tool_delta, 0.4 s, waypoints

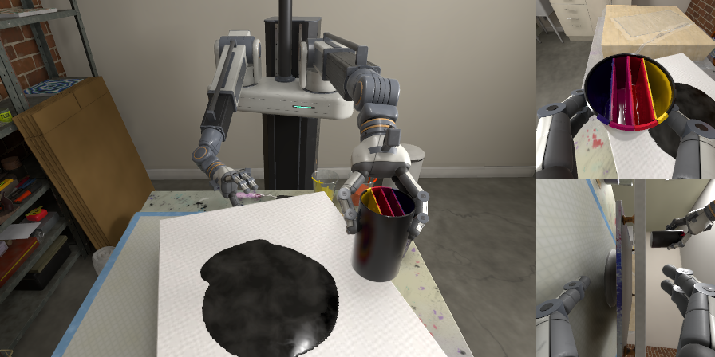R -60 491 662, 58 11 -81, 7 -99 -9, 98, tips 0 -58 146, 12 57 146, -12 57 146. L 169 326 379, -9 58 -81, -99 1 12, 70, tips 0 47 145, 12 -40 147, -12 -42 147. Camera 1463, -1 53 85, 100 2 0

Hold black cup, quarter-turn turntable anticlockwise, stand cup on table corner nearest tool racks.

R568501527500510499501t500500500i500501500m500500501 L500500500500499500485t500483499i500514499m500514499
